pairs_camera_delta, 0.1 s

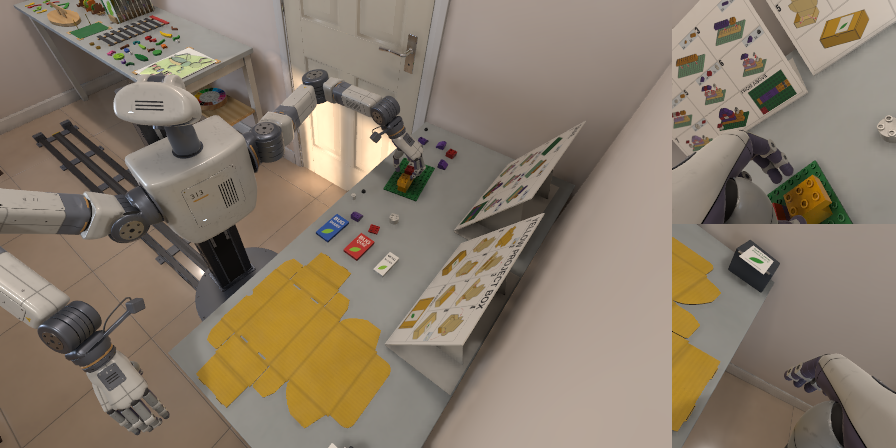R -394 359 749, 2 63 78, 67 57 -48, 96, tips 15 -12 123, 21 106 124, 4 106 125, -13 107 122, -28 104 102. L 239 -180 1213, 2 63 78, -86 -39 34, 41, tips 15 -19 124, 24 -74 125, 6 -75 125, -10 -40 66, -22 -39 59. Base. Camera 930, -2 -63 -78

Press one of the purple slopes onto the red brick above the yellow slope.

R: position x=+0 y=+0 z=+0 | L: position x=+2 y=+10 z=-7 rotation rx=+0.0 ry=+0.7 rz=+0.8 thumb thumb_x=+0 thumb_y=+0 thumb_z=+0 index index_x=+0 index_y=+0 index_z=+0 middle middle_x=+0 middle_y=+0 middle_z=+0 ring ring_x=+0 ring_y=+0 ring_z=+0 little little_x=+0 little_y=+0 little_z=+0 | base forward=+0 left=+0 turn_left=+0.7
